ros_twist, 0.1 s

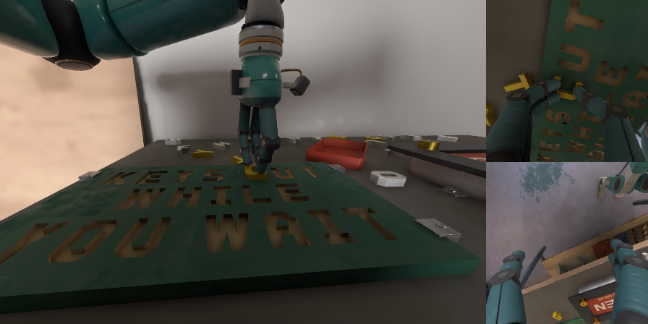R 287 -495 155, 0 -1 -100, 0 100 -1, 126, tips 0 -75 146, 12 74 147, -12 74 147. L 436 97 43, 0 0 -100, -81 -58 0, 19, tips 0 19 145, 12 -18 146, -12 -18 146. Base. Camera 183 31 133, 88 32 -34, 34 -94 0

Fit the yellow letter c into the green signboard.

right_twist: {linear: {x: 0.000, y: 0.000, z: 0.000}, angular: {x: 0.00, y: 0.00, z: 0.00}}
right_gripper: {position: 0.126}
right_thumb: {thumb_x: 0.000, thumb_y: 0.000, thumb_z: 0.000}
right_index: {index_x: 0.000, index_y: 0.000, index_z: 0.000}
right_middle: {middle_x: 0.000, middle_y: 0.000, middle_z: 0.000}
left_twist: {linear: {x: 0.001, y: 0.001, z: 0.037}, angular: {x: 0.00, y: 0.00, z: 0.00}}
left_gripper: {position: 0.036}
left_thumb: {thumb_x: 0.000, thumb_y: 0.075, thumb_z: 0.000}
left_index: {index_x: 0.000, index_y: -0.075, index_z: 0.001}
left_middle: {middle_x: 0.000, middle_y: -0.074, middle_z: 0.001}
cmd_vel: {linear: {x: 0.000, y: 0.000}, angular: {z: 0.00}}
